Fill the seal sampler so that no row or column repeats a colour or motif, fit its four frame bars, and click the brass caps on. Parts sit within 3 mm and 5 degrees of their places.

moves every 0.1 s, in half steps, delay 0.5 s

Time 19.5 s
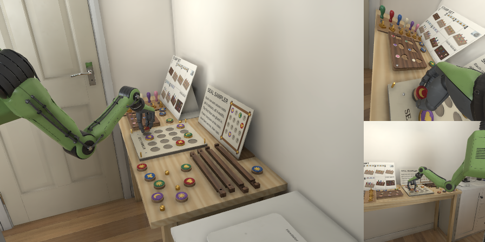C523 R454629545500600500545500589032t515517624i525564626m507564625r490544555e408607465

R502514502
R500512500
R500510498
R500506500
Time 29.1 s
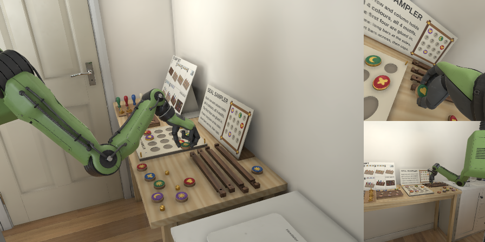C523 R500624492500600500599500513032t515522624i524569626m506570625r490542557e438603432

R466500593502464500500
R460500594502466500500
R458500592500466500500
R456502593500468500500
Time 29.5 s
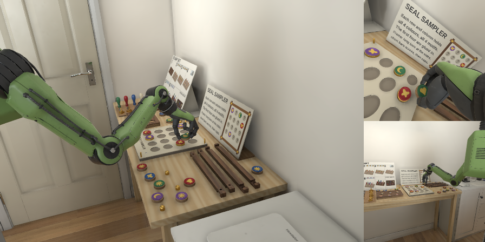C523 R499624512499600500592501538032t515522624i524569626m506570625r490542556e436601448

R455500591502470500500
R461500579502474500500
R470500563502480500500
R480506543502488500500
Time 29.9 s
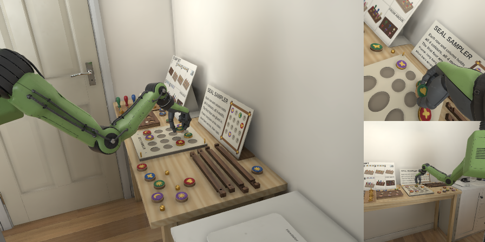C523 R491624532500600500579501561032t515522624i524569626m506570625r490542556e431598462

R489516518
R496520503
R498518498
R498512500500500500500
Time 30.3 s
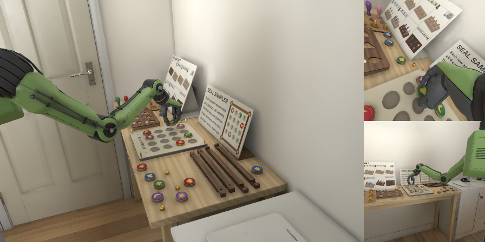C523 R483625550500600500564500577032t515522624i524569626m506570625r490542556e427593474

R500508500
hold
R500500500
hold
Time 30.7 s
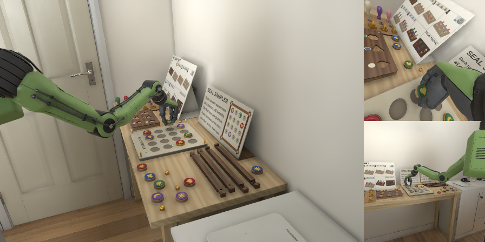C523 R481628554500600500561500579032t515522624i524569626m506570625r490542556e426593474

hold
hold
R498506500
R498512500
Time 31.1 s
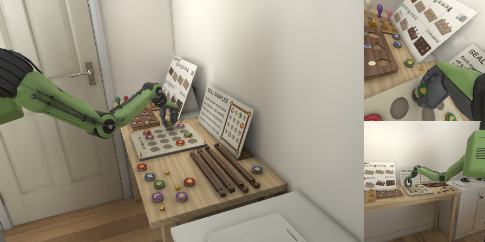C523 R481629554500600500561500579032t515522624i524569626m506570625r490542556e426593474

R498516498
R500516500
R500512500
R500508500
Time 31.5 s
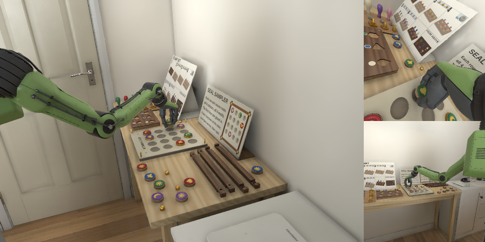C523 R481629554500600500561500579032t515522624i524569626m506570625r490542556e426593474

hold
R500504500
hold
hold
